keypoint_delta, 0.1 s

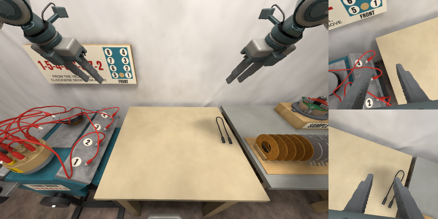R 299 207 441, -10 88 46, 98 0 20, 44. L -299 204 439, 10 88 46, 98 -1 -21, 56. Base. Head 0 40. Camera 572, 0 65 76, 100 0 0

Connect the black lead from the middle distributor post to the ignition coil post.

R511541532540501509489501488 L500500500 B500500500 E500500
